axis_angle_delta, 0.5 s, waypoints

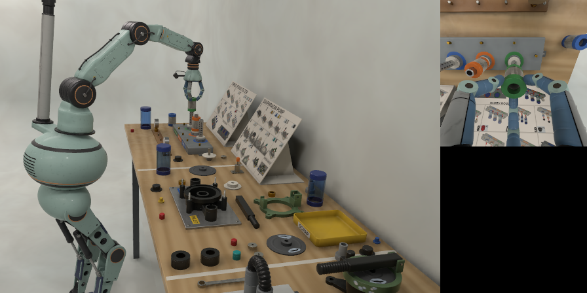R 602 -17 203, -1 -1 -100, 85 52 -1, 38, tips 0 -26 146, 24 13 146, -23 13 146. Base. Camera -852 -1690 641, 68 67 -30, 72 -70 5

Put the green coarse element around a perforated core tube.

position: 0.0 0.0 -2.0; gripper: 2.3; thumb: 0.0 1.2 -0.5; index: -1.4 -0.9 -0.6; middle: 1.5 -1.0 -0.7
base: 0.0 0.0 0.0
